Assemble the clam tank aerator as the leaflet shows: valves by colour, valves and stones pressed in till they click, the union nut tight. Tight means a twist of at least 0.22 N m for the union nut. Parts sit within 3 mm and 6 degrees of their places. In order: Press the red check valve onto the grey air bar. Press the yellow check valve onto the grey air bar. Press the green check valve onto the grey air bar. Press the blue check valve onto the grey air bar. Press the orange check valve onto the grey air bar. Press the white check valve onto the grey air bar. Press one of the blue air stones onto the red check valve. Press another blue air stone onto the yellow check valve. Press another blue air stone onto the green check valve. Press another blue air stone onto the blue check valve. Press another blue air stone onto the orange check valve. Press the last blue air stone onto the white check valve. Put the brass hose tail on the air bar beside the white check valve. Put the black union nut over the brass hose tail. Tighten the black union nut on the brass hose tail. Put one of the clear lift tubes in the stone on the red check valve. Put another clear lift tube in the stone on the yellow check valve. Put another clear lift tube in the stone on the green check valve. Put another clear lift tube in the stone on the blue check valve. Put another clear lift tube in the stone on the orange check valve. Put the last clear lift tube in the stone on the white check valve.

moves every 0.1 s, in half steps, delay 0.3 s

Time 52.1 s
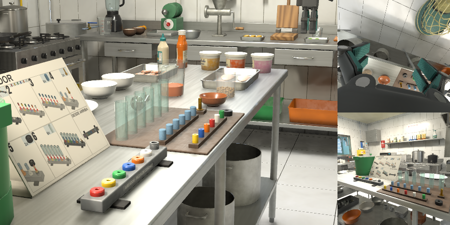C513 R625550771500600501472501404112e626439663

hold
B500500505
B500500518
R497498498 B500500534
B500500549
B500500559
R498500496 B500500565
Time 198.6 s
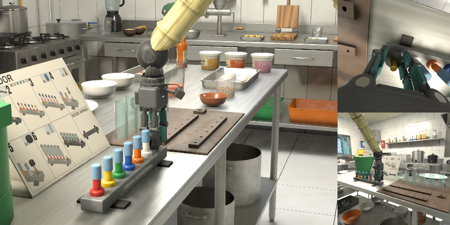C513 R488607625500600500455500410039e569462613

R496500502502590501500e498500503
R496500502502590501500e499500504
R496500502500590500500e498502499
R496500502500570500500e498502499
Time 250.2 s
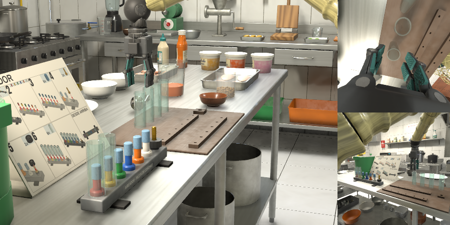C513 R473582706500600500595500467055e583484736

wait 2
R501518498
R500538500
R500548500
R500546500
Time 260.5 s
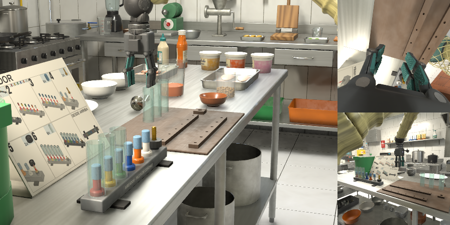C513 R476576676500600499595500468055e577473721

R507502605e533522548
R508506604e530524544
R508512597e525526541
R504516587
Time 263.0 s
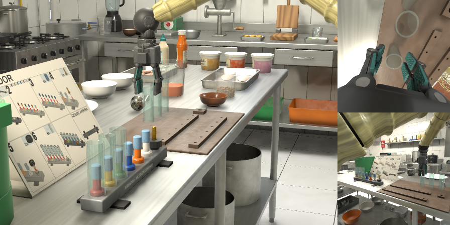C513 R480593724500600500595500468055e589490745

hold
hold
hold
hold
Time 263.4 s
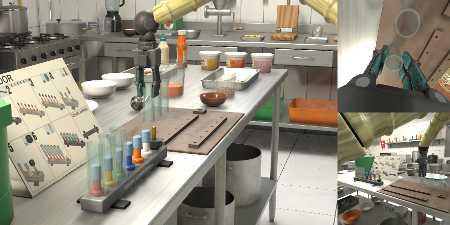C513 R480594723500600500595500468037e588490745

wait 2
R501494498
R501488498
R501474498
R501458496
R501436488
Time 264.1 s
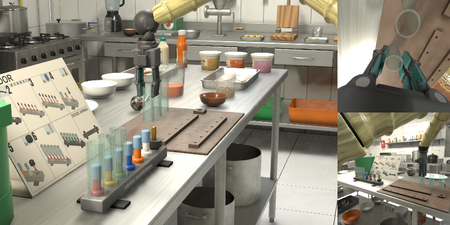C513 R480594723500600500595500468037e589490745

R500418478e517470489
R500412457e511466483
R498420438500500500500e502462472
R495438417e491462463
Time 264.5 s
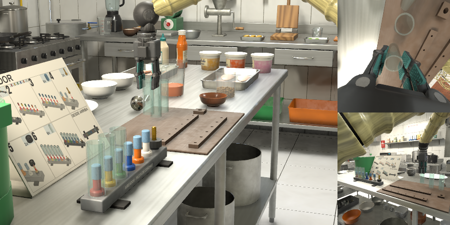C513 R479585723500600500595500468037e591486744

R496458406e483466457
R496476398e477470456
R496490394e473476453
R496496394e470478451
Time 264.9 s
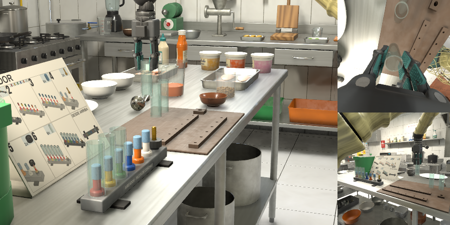C513 R479568710500600500595500467037e592478739

R497498397e470480451
R496498394e470482448
R496500394e467482444
R496500394e468484443
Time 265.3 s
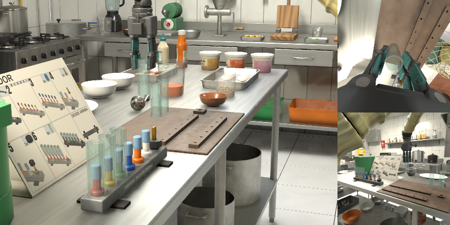C513 R478565687500600500595500468037e586472728

R495500396e467486442
R495498396e468488440
R495498396e470488437
R498500395e471490435
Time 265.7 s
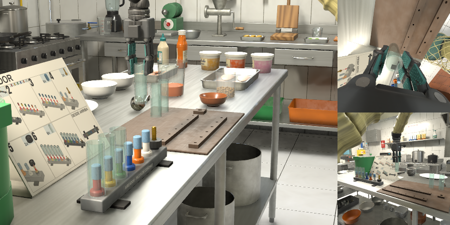C513 R477565663500600500595500468037e578468715

R496498394e470492434
R495498396e471494432
R495500396e472498431
R497498397e475498430
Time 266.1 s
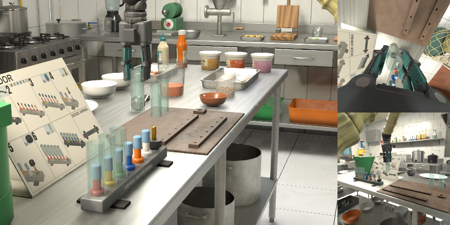C513 R476565640500600500595500468037e571465700

R495498396e473502429
R495498396e474504427
R495500396e477506427
R498500402e480506429
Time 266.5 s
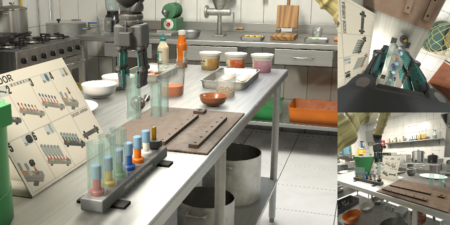C513 R475565617500600500595500468037e565464684

R497498411e483508436
R497498433e486508452
R498500456e492506468
R500500478e497502486
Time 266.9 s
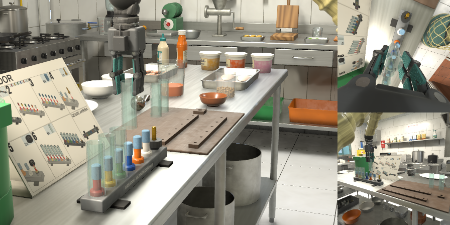C513 R474565594500600500595500468037e559465667

Re499500497
hold
hold
R500498500
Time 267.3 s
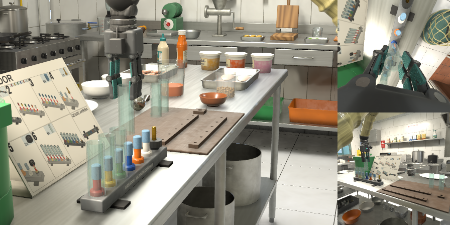C513 R473565583500600500595500468037e557467659

hold
hold
R501498503
hold
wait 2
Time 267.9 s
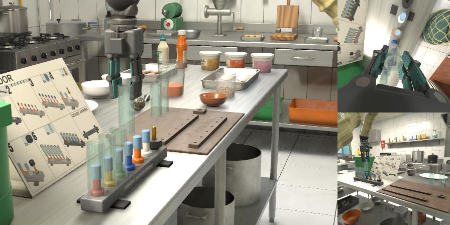C513 R473565583500600499595500468037e557466660

R502516497
R502534497
R501550498503500499500
R501558498e480524494
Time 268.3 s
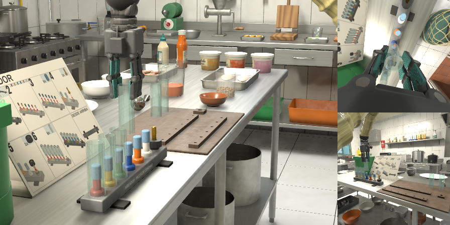C513 R473565583500600499595500468037e557466660

R501558498e479526498
R500550500e483520496
R502540501498500499500e487514494
R503528499e491510496
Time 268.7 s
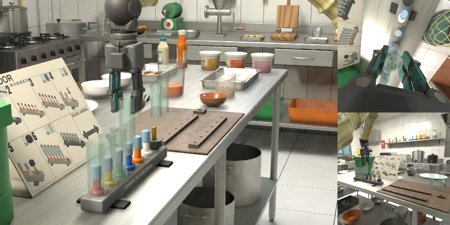C513 R474575583501600501595500468037e554470658

R501520498e492510497
R500520500e495508497
R500520500e495508497
R500516500e494508498
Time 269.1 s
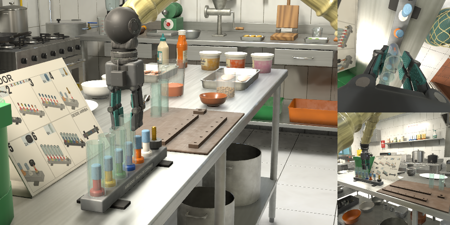C513 R474584583501600500595499468037e551474657

Re496504499
R500506500
hold
hold
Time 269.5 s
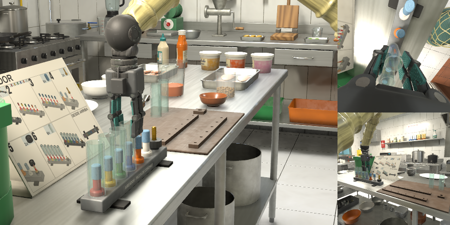C513 R474588583501600500595499468037e550475657

R500504500501500498515
hold
R498500499
R501494498
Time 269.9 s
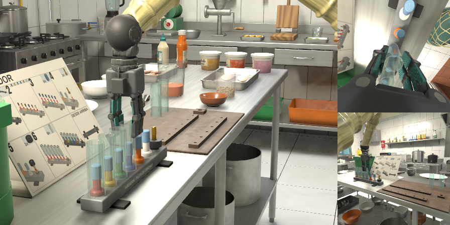C513 R474588583501600500595499468037e550475657

R503490499
R500486500
R500472500
R502458504500500500503
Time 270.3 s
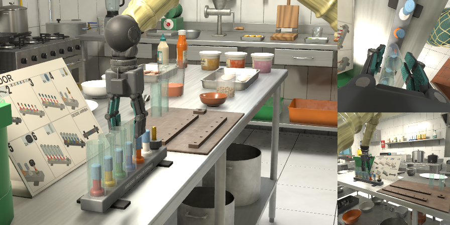C513 R474588583502600500595499468052e550475657

R504452529
R504456558e523476552
R505470585e525480570
R507488598500500500500e525486577
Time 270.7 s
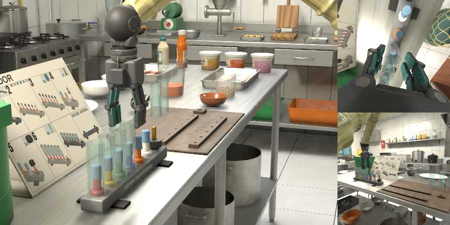C513 R474581584501600500595499468055e552473658

R509496602e525490577
R509498602e527492575
R509498602e527494575
R508500604e528498574
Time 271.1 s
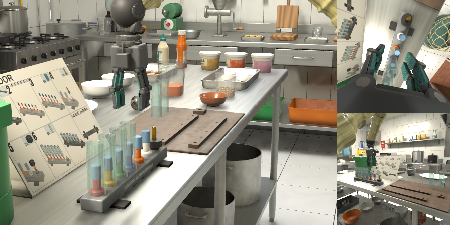C513 R475576603501600500595499468055e558468672

R509500602e530500570
R509500602e530502570
R507498601e533502570
R509500602e534506568
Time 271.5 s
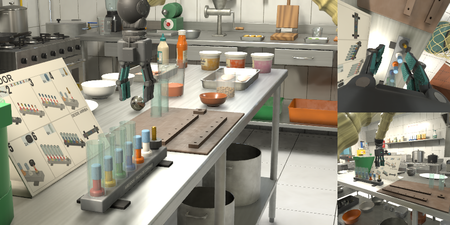C513 R477576626501600500595499468055e564467689

R509502602
R507498601500500500500
R507498601
R509500602e535514562
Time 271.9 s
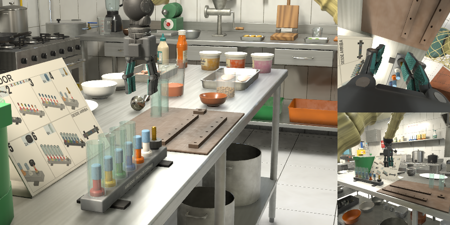C513 R479576650501600500595499468055e571468705

R509500602e535518562
R509500602e536518558
R507500601e535518555
R507500601e535520552
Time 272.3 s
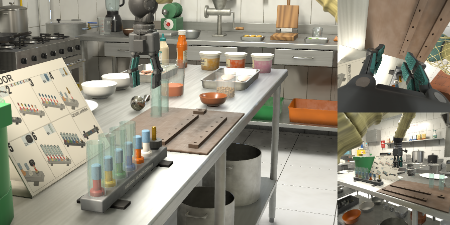C513 R481576673501600499595499468055e579471720

R507498601e537520549
R509500602e535522548
R507500601502500501500e535522545
R507500601e533522541
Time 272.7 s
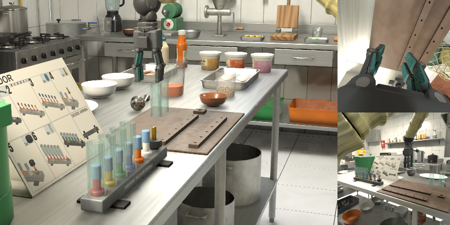C513 R482576696501600499595499468055e587475733

R508502599e529526539
R507504601
R507510594
R506516581
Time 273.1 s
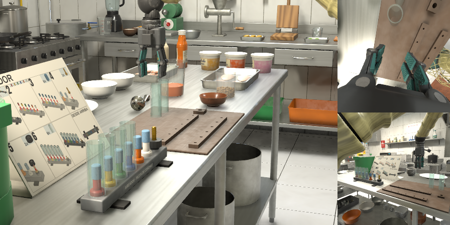C513 R484576719500600500595500468055e595481743

R504520555
R503522531
R502514511e501514510
Re501508506
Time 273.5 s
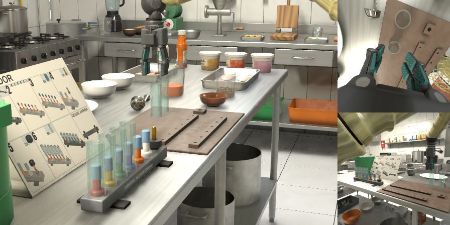C513 R486579739500600500595500468055e600487750

hold
hold
hold
hold
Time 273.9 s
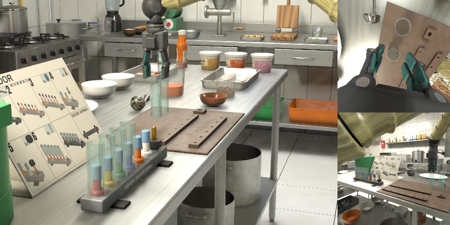C513 R486582742500600500595500468055e601489752

hold
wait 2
R501518496
R499538494
R499548497
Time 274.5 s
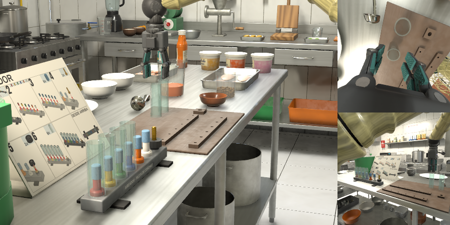C513 R486582742500600500595500468055e601489752

R501546498
R501534498
R501518498499500502460
R501508498499500502460
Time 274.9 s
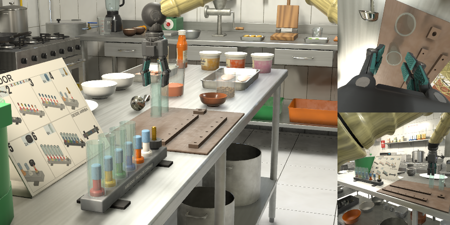C513 R486590741500600500595500468055e599491752

R501500498500500500460
R501498498500500500490
R501498498500500500490
R501498498500500500490
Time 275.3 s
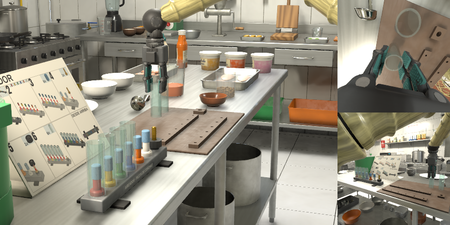C513 R486594741500600500595500468037e597493753

hold
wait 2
R501494498
R501488498
R501474498
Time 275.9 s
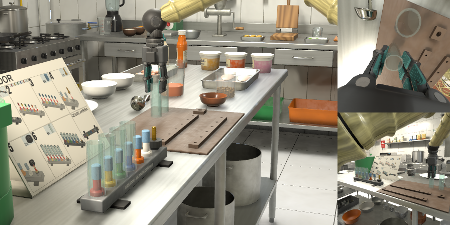C513 R486594741500600500595500468037e597493753

R501456496e510490499
R499432487e513480494
R499414476e513468487
R500410454e507460478
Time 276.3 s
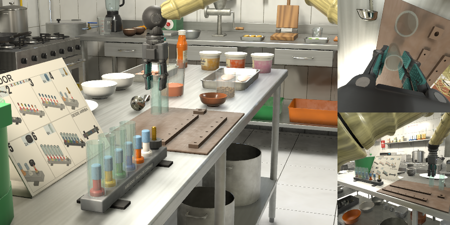C513 R486590741500600500595500468037e598492752

R497418433e500456471
R495438415e490458464
R496460401e482464462
R495480396e478468461
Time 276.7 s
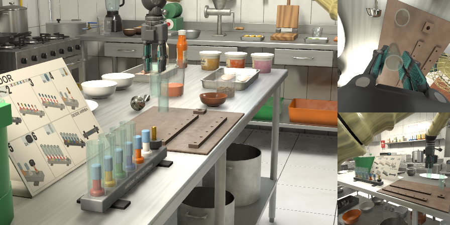C513 R485573734499600500595500468037e601486750

R496492394e472472459
R495496393e470474458
R495498393e470476456
R496498391e467478452
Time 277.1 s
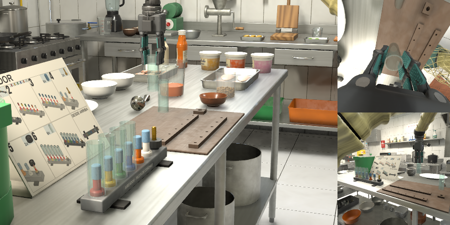C513 R484565712500600500595500468037e598477741

R496500391e467480449
R495498393e465480448
R495498393e465480445
R495498393e464482442
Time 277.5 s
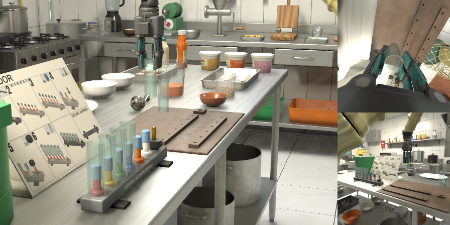C513 R483565688500600500595500468037e591471731

R496498391e465484441
R495498393e465486438
R495498393e464488435
R495498393500500500500e465490433
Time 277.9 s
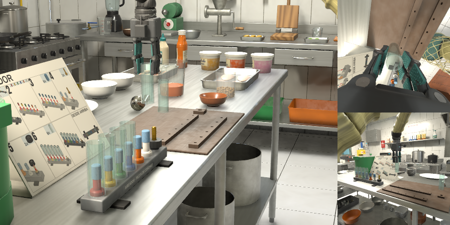C513 R482565664500600500595500468037e583466718

R495500393e466492432
R493498392e468492428
R495498393e470496430
R495498393e471498428
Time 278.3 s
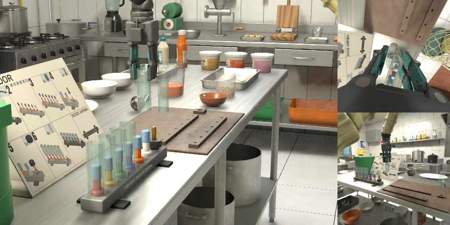C513 R480565640500600500595500468037e575463703

R493498395e473500429
R496500398e475502430
R495500407e478502435
R496500430e485504451
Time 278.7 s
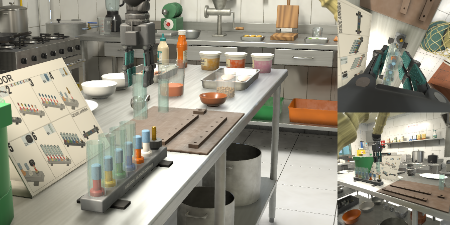C513 R479565616501600500595500468037e568462687

R498498453e490502469
R500498478e496500488
hold
hold
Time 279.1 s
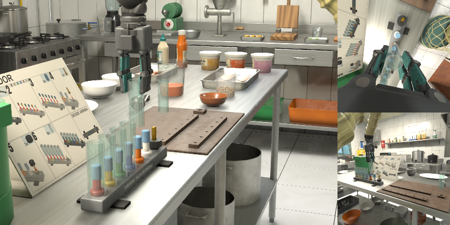C513 R478565598500600500595500468037e563462672

hold
hold
hold
hold
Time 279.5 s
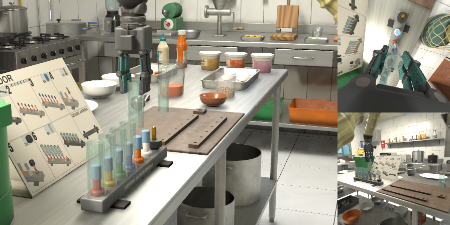C513 R478565597500600500595500468037e562462670

R499500502
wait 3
R504516498
R505534496
R504550498
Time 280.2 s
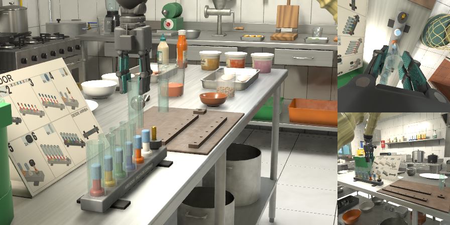C513 R478565597500600500595500468037e562463670

R501558498
R500556500
R501550498
R503538499e487516498
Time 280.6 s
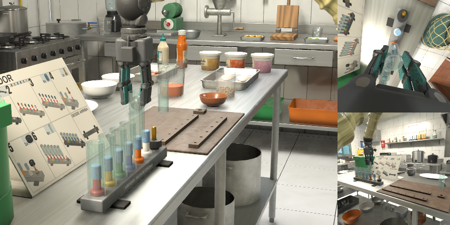C513 R478573596500600500595500468037e560464669

R500528500e490512501
R500522500e493510500
R501520498e494508498
R501518498e495506497
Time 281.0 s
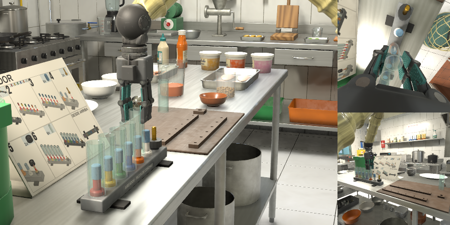C513 R478583596500600500595500468037e557468668

R502516501e497504498
Re497504501
hold
R500506500
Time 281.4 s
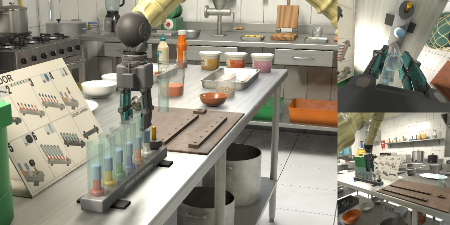C513 R478588596500600500595500468037e555470667

hold
R500506500500500500515
hold
R500502500
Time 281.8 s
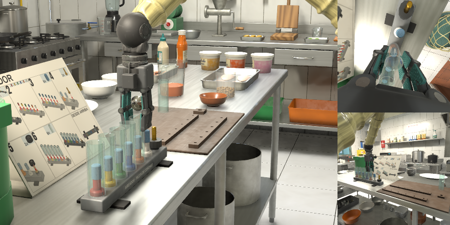C513 R478588596500600500595500468037e555470668

R501494498
hold
R500494500
R500488500
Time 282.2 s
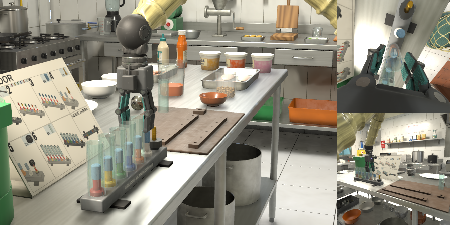C513 R478589597500600499595500468052e555471668

R500470500
R502454504500500500503
R503452531500500500503
R505458564
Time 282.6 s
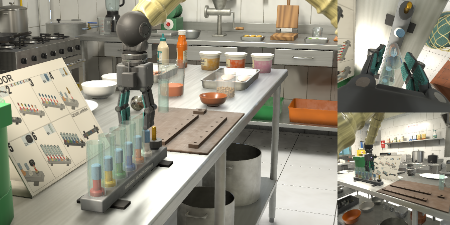C513 R478586596500600499595500468052e555470668

R508472589e528486569
R507486601e527494578
R509496602e528498577
R510500603e530500573
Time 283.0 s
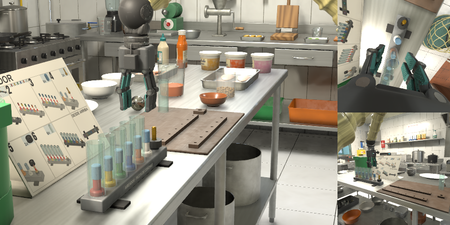C513 R479577606500600499595500468055e561465674

R510500603e530502573
R509500605e532504572
R508500607e533506570
R509500605e535510569
